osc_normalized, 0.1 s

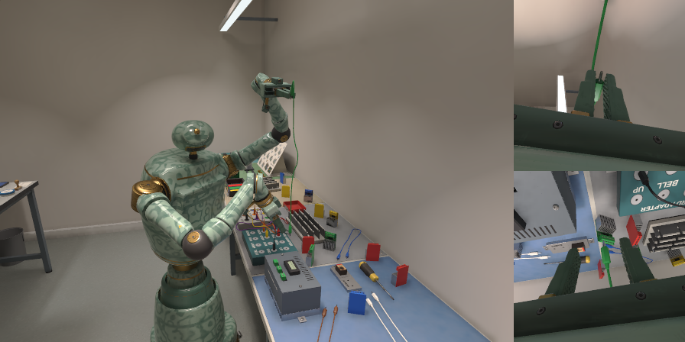R 501 30 200, 30 37 -88, -77 64 1, 50. L 498 102 685, 85 -49 -17, 50 87 1, 11. Base. Camera 990 -903 730, -51 81 -28, 85 53 -1

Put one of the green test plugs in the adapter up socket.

[0.003, 0.004, -0.004, 0.000, 0.000, 0.000, 0.09, 0.000, 0.000, 0.000, 0.000, 0.000, 0.000, 1.00, 0.000, 0.000, 0.000]
